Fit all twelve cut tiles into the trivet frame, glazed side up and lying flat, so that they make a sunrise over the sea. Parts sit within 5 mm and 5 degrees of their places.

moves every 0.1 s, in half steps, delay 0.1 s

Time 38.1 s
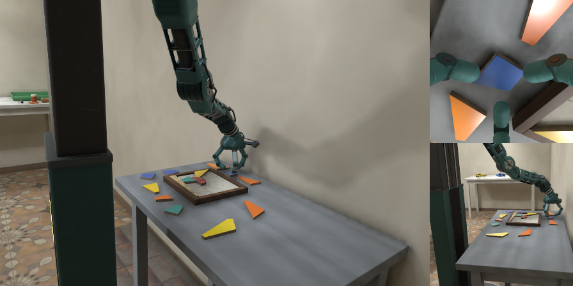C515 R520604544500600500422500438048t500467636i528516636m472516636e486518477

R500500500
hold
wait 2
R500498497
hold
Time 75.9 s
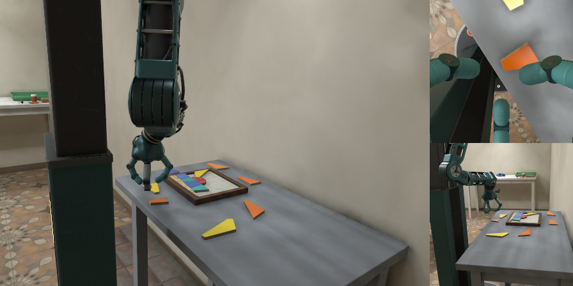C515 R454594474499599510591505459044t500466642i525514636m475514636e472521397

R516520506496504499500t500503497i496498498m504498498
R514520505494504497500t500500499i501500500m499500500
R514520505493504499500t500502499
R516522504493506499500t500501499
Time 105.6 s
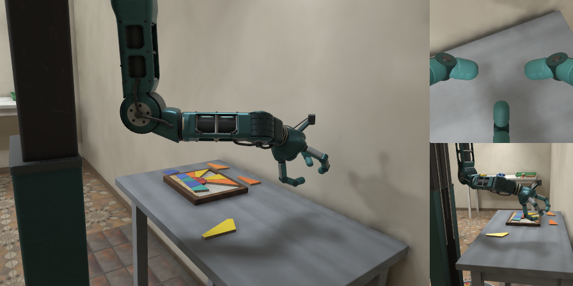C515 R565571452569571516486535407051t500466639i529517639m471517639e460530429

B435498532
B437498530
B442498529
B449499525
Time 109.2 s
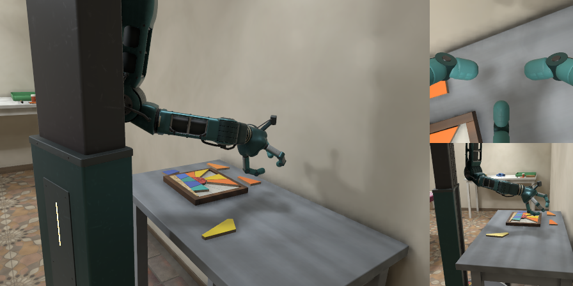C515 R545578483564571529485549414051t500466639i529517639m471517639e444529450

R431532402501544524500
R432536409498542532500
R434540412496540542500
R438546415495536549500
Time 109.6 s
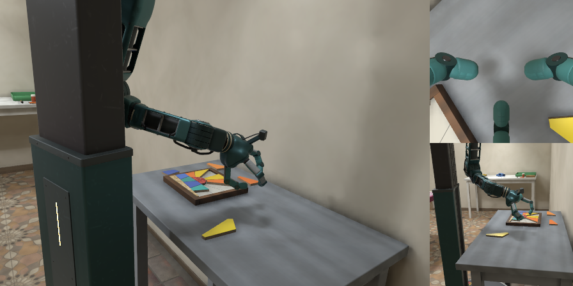C515 R531585463556582511452543424051t500466639i529517639m471517639e431524458

R441552418497534553500
R443560421499532556500
R448562427500530558500
R458552443499526552500
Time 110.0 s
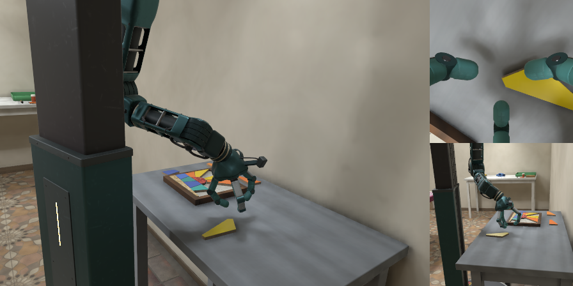C515 R517597446523597502423519439051t500466639i529517639m471517639e434525465

R470538457499518538500
R484520477500510522500
R496506491
hold
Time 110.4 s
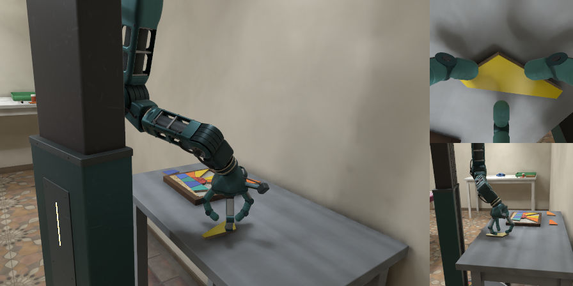C515 R512604439500600501415501448051t500466639i529517639m471517639e442527463

R500500500
hold
R501508502
R501516502
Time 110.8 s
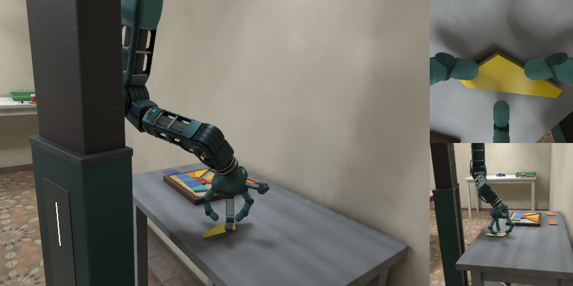C515 R511604439500600500415500448051t500466639i529517639m471517639e443527462

R501518502
R501516502
R500510500
R500504500
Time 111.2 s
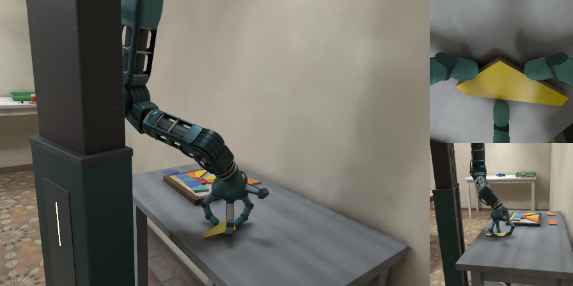C515 R512608439500600500415500448051t500466639i529517639m471517639e443528462

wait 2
Rt500503497i498499497m502499497
Rt500505497i496498497m504498497
Ri496498498m504498498
Ri496498500m504498500
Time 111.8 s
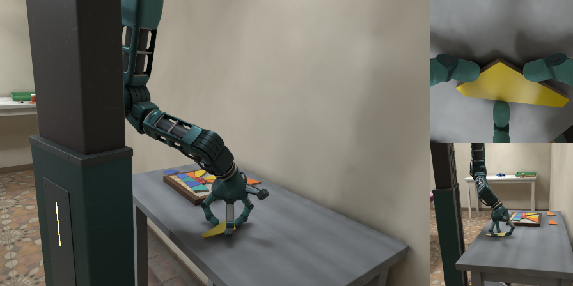C515 R512608439500600500415500448047t500469637i528516637m472516637e443528461

Rt500497502i499500500m501500500
R500502500t500499501i497498498m503498498
Rt500501500i495497497m505497497
hold
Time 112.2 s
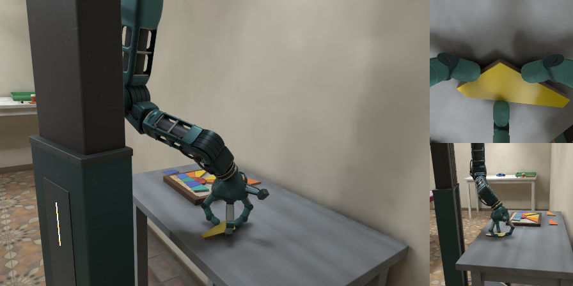C515 R512608439500600500415500448045t500468638i526515637m474515636e443528461

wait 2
R500496500
R500488500499498498500
R502474504491484495500
R503462510482466491500
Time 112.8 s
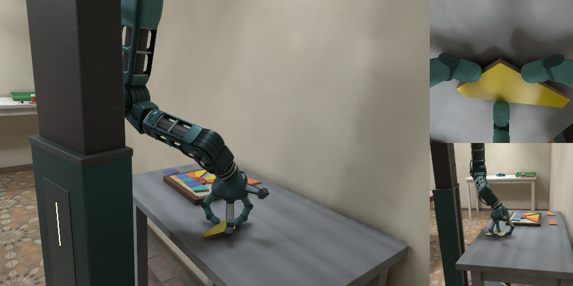C515 R512607439500600500415500447045t500469637i526515637m474515636e443528462

R508450516475448486500
R514446520472436480500
R521448521471428478500
R527456522472426480500
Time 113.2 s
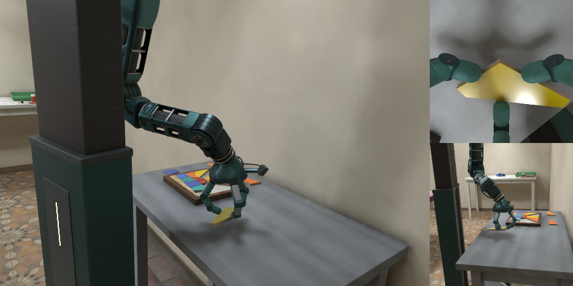C515 R514597442513598486437497422045t500469637i526515637m474515636e436526462

R533464522473428482500
R537470524473428482500
R539478525471428483500
R538482528471426483500
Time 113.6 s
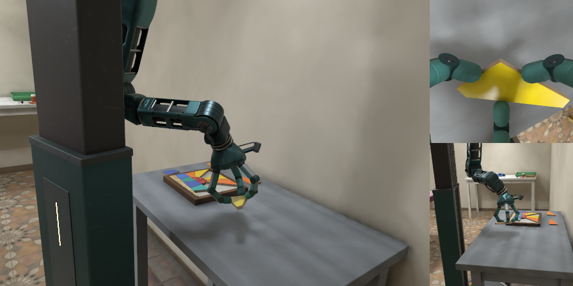C515 R521589446536591479484484403045t500469637i526515637m474515636e434526458

R539488530471426486500
R538492532470428488500
R537496535468428489500
R533498535468428489500
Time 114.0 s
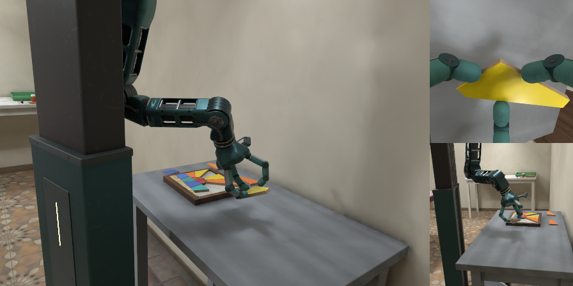C515 R529586453555582485531463413045t500469637i526515637m474515636e438527454

R528502538466426490500
R521502539466428490500
R515504539466428490500
R509506540464428491500
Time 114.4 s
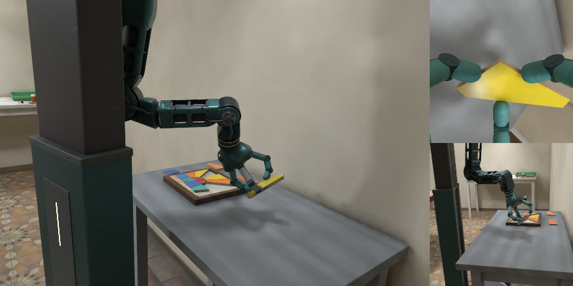C515 R536586461566575498565442451045t500469637i526515637m474515636e443528450

R503506543462428492500
R498506541464428491500
R491506540465428493500
R486506540465428493500
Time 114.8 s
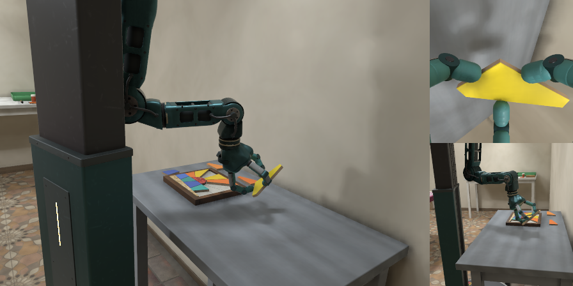C515 R537587470568572514572431505045t500469637i526515637m474515636e446529447

R481504538465428493500
R477504538464428491500
R474504537465428493500
R473506536466428495500
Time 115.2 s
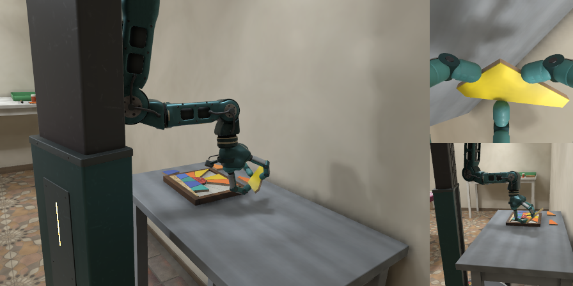C515 R533588478560574530552435556045t500469637i526515637m474515636e447529445

R475506535465428497500
R475506535465428497500
R475506535464428500500
R474510533463428503500
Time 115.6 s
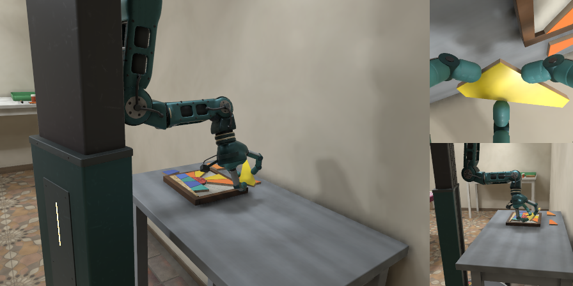C515 R527590486544581538511454588045t500469637i526515637m474515636e449529443

R476512532462430503500
R475516530461430506500
R478516531462430508500
R477518529461430512500
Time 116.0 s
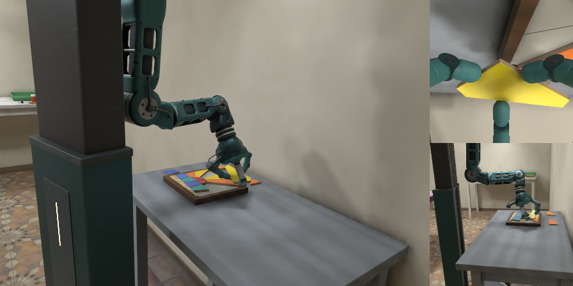C515 R521593493524592531464479591045t500469637i526515637m474515636e454530444

R478520529460432513500
R479522526461434512500
R484520521470444511500
R487516515479458508500
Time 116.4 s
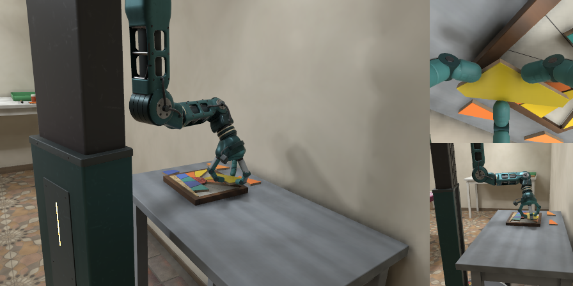C515 R516597498505599510425497566045t500469637i526515637m474515636e461530451

R492508506488478504500
hold
hold
hold
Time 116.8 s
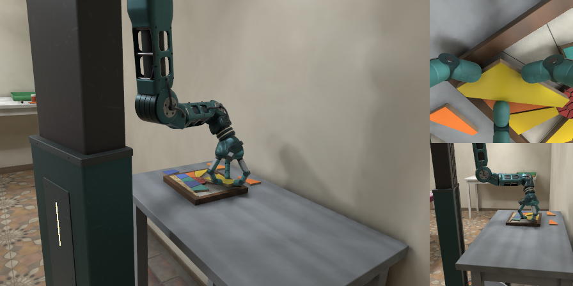C515 R514600499500600500414500550045t500469637i526515637m474515636e463530454

R499504498
R498508496503500501500t500501500
R498510496
R499508498
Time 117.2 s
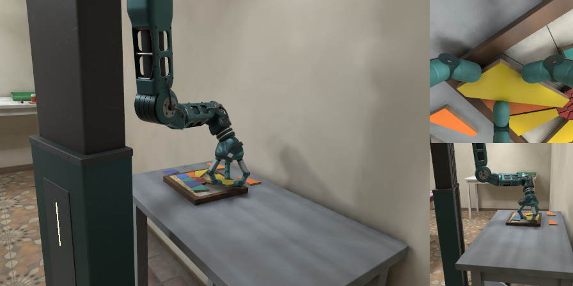C515 R514600499500600501414500551045t500469637i526515637m474515636e463530453

R500508500
R501510502
hold
hold
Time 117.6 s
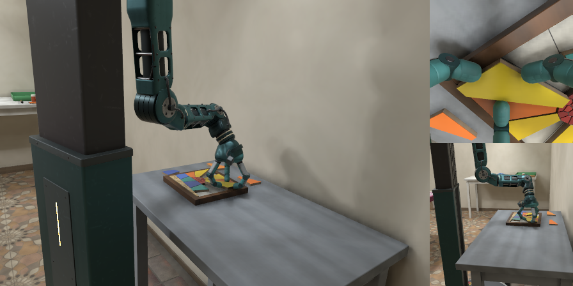C515 R514602499500600501414499551045t500469638i526515636m474515636e463530454

R500500500
hold
Ri497498498m504498498
Ri499499500m501499500
Rt500499500i501500500m499500500
Rt500498500i501501500m499501500
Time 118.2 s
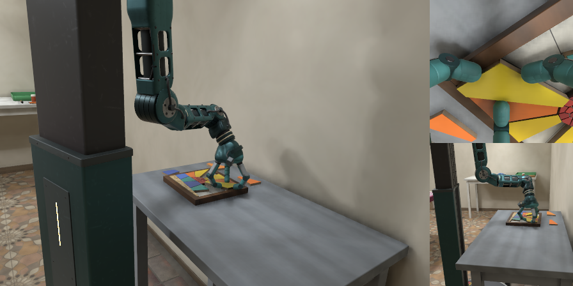C515 R514603499500600501414499551045t500469638i526515636m473515637e463530454

Rt500497500i502501501m498501501
Ri502501500m499501500
Rt500500499
hold
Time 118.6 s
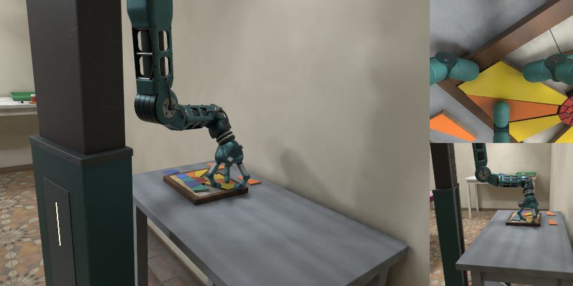C515 R514603499500600501414499551049t500467637i528516637m472516637e463530454

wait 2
R500496500
R503490501499502498500
R514472515500508491500
R529458532505516482500
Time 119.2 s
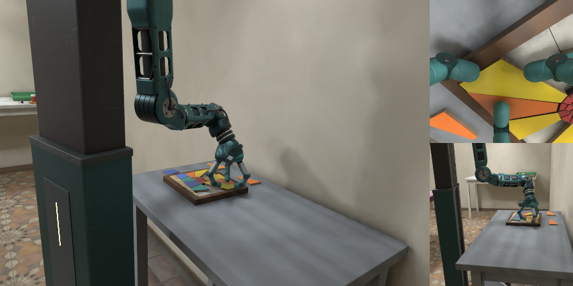C515 R514601499501600501414500552048t500467637i528516637m472516637e463530454

R550456556509524473500
R567468572510528471500
R570492577503526483500
R567518572496522500500
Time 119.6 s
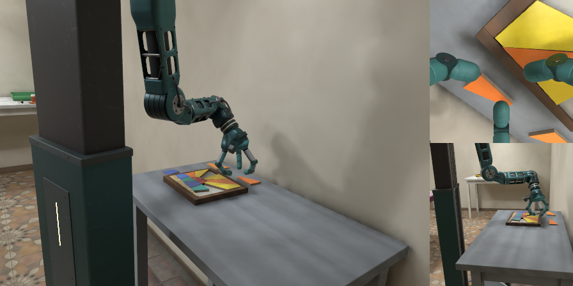C515 R526594511519598505426512566048t500467637i528516637m472516637e467529462

R555536557493512517500
R543542541493502526500
R528538524497496526500
R517530516501496520500
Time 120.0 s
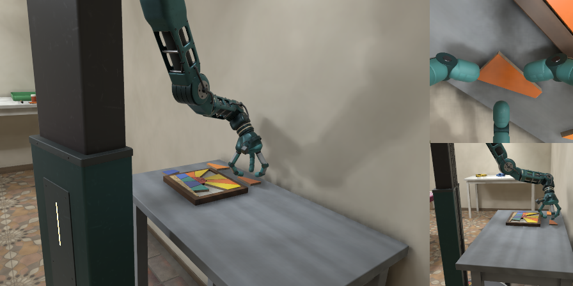C515 R536601523507600499429506570048t500467637i528516637m472516637e483521483

R505518506502498513500
hold
hold
R497508499
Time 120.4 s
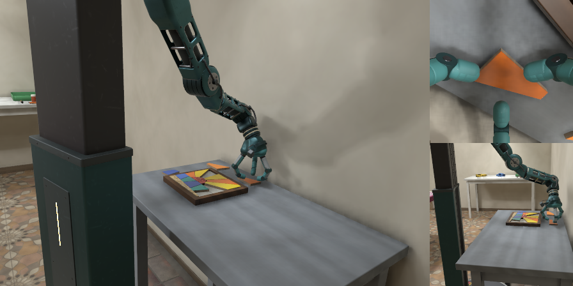C515 R537604524500600500428500569048t500467637i528516637m472516637e490515490

R499516498
R500518500
R500516500
R501510502
